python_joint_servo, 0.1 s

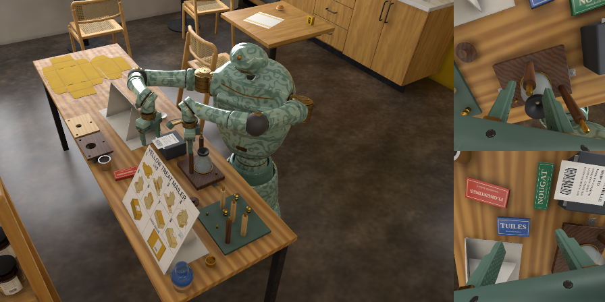R joints 108 64 -80 114 -128 127 107, 470 -310 197, 0 0 -100, -98 19 0, 74. L joints 118 -12 -93 81 137 -105 65, 416 -140 179, 0 0 -100, -87 -50 0, 40. Torso joints 211. Base. Camera 1548 557 1292, -69 -32 -65, -45 89 4
right.servo_j([1.889, 1.116, -1.402, 1.989, -2.232, 2.214, 1.864])
right.gripper.move(0.074)
left.servo_j([2.060, -0.211, -1.624, 1.414, 2.394, -1.828, 1.135])
left.gripper.move(0.040)
torso.move(0.211)
base.move(0.000, 0.000, 0.000)

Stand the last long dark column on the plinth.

right.servo_j([1.890, 1.115, -1.403, 1.988, -2.232, 2.215, 1.864])
left.servo_j([2.113, -0.156, -1.595, 1.405, 2.478, -1.886, 1.107])
base.move(0.000, 0.000, 0.001)
